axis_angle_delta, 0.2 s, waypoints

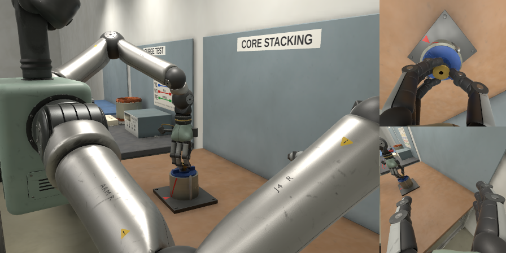R 528 -444 301, 61 72 -33, 75 -66 -4, 126, tips 0 -75 145, 23 74 147, 0 74 147, -23 74 147. L 522 127 135, 1 0 -100, 82 57 1, 29, tips 0 21 144, 23 -8 143, 0 -26 147, -23 -10 143. Base. Camera -37 -800 499, 52 83 -21, 85 -53 -1

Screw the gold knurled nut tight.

right position: -0.1 -0.1 0.0; rotation: -0.10 -0.99 -0.14 0.1
left position: -0.4 -0.1 0.1; rotation: 0.01 0.01 -1.00 25.5; gripper: 1.4; thumb: 0.0 -3.0 -1.5; index: 0.0 0.5 -0.2; middle: 0.0 2.6 -0.8; ring: 0.0 0.6 -0.2
base: 0.0 0.0 0.0
